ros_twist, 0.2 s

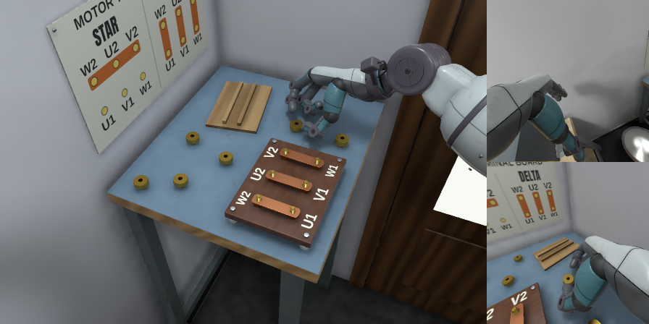R 719 -518 20, 45 44 -78, 72 -69 2, 26, tips 24 26 133, 25 90 135, 9 55 93. L 825 151 329, 0 0 -100, -100 0 0, 119, tips 21 13 152, 30 -130 154, 6 -130 154. Base. Camera 518 105 570, 33 -62 -71, -90 -43 -4

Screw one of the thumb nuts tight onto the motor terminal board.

right_twist: {linear: {x: -0.004, y: -0.005, z: 0.029}, angular: {x: -0.31, y: 0.00, z: 0.58}}
right_gripper: {position: 0.026}
right_thumb: {thumb_x: 0.000, thumb_y: 0.000, thumb_z: 0.000}
right_index: {index_x: 0.000, index_y: 0.000, index_z: 0.000}
right_middle: {middle_x: 0.000, middle_y: 0.000, middle_z: 0.000}
left_twist: {linear: {x: 0.000, y: 0.000, z: 0.000}, angular: {x: 0.00, y: 0.00, z: 0.00}}
left_gripper: {position: 0.119}
left_thumb: {thumb_x: 0.000, thumb_y: 0.000, thumb_z: 0.000}
left_index: {index_x: 0.000, index_y: 0.000, index_z: 0.000}
left_middle: {middle_x: 0.000, middle_y: 0.000, middle_z: 0.000}
cmd_vel: {linear: {x: 0.000, y: 0.000}, angular: {z: 0.00}}
